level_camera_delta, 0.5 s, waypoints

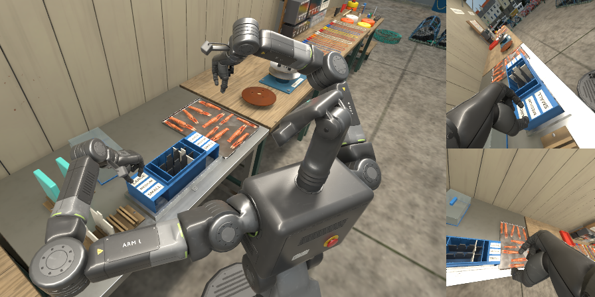R 22 444 784, 1 100 0, -41 0 91, 19, tips 15 23 124, 15 71 125, 7 44 75, -10 40 66, -21 39 59. L -252 717 602, 2 100 3, -56 4 -83, 10, tips 15 -29 124, 15 -65 126, 6 -43 74, -10 -40 66, -21 -39 60. Base. Camera 1753, 5 68 73, 100 -7 0

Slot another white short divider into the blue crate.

R500500500500500500499t500500500i500500500m500500500r500500500l500500500 L415499384497504502499i500500500m500500500r500500500l500500500 B500500500
